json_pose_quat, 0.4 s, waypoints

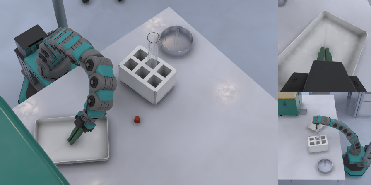R 613 -234 779, -7 -64 -77, -99 11 0, 5. Camera 1335 -492 2391, -38 33 -86, 64 77 1
{"arm": {"position": [0.613, -0.234, 0.779], "rotation": [0.256, 0.627, -0.700, 0.227], "gripper": 0.005}}

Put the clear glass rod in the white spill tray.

{"arm": {"gripper": 0.020}}
